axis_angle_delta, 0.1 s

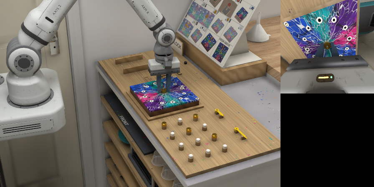R 552 -11 64, -1 0 -100, -100 3 1, 22. Base. Camera 115 -1494 952, 20 84 -51, 97 -24 -2

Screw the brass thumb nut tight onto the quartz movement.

position: 0.0 0.0 -0.1; rotation: 0.00 0.00 -1.00 29.5; gripper: 0.0
base: 0.0 0.0 0.0
